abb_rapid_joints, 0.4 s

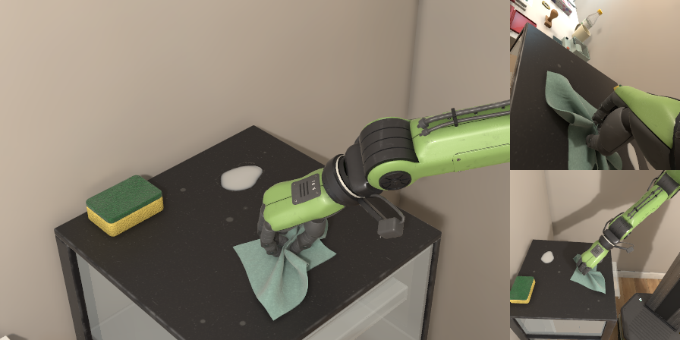R joints -14 22 91 -35 2, 412 -347 16, 10 -33 -94, 99 9 7, 4, tips 16 36 123, 20 60 125, 4 50 125, -12 51 122. Torso joints 938. Camera 404 523 768, 5 -81 -58, -100 -4 -2
MoveAbsJ [-14.3,22.0,90.9,-34.8,2.1], vmax, fine, tool0;
g_MoveTo 4.4;
Set_thumb [15.6,35.6,123.5];
Set_index [20.5,59.8,124.8];
Set_middle [4.3,50.3,125.0];
Set_ring [-12.4,50.7,121.9];
Set_torso [938.5];

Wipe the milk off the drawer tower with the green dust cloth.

MoveAbsJ [-14.7,22.2,90.7,-33.6,2.3], vmax, fine, tool0;
g_MoveTo 0.0;
Set_thumb [16.6,51.6,117.4];
Set_index [20.5,49.8,121.8];
Set_middle [4.3,45.1,122.1];
Set_ring [-12.5,50.6,121.9];
